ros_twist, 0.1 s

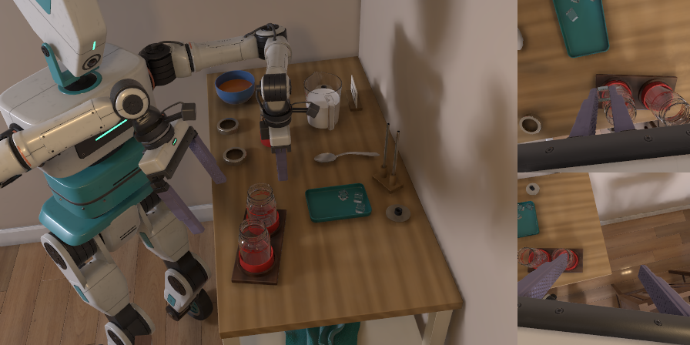R 518 -51 373, 38 18 -91, 43 -90 0, 128. L 442 263 175, 1 0 -100, 68 -73 1, 21. Base. Camera 1151 -548 1163, -52 53 -67, 76 64 -8

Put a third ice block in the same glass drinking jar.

right_twist: {linear: {x: 0.000, y: 0.000, z: 0.000}, angular: {x: 0.00, y: 0.00, z: 0.00}}
right_gripper: {position: 0.128}
left_twist: {linear: {x: -0.063, y: -0.149, z: 0.077}, angular: {x: 0.00, y: 0.00, z: -0.30}}
left_gripper: {position: 0.000}
cmd_vel: {linear: {x: 0.000, y: 0.000}, angular: {z: 0.00}}
